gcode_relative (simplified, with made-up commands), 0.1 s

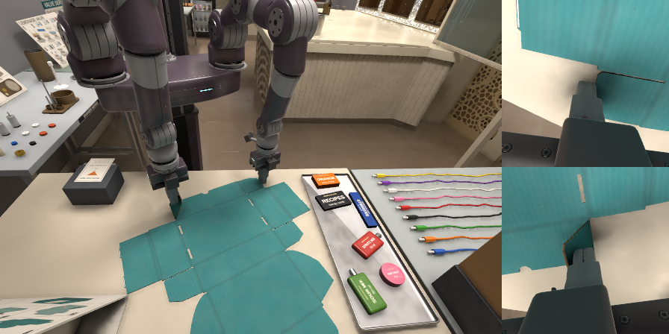R 321 -115 66, -1 -1 -100, 1 -100 1, 0. L 323 198 12, 0 0 -100, 0 -100 0, 0. Base. Camera 819 -175 581, -65 42 -64, 50 86 6

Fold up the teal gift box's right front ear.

T1 G91 G1 X0.2 Y8.4 Z-10.0 A0.0 B0.0 C0.0 S5.0
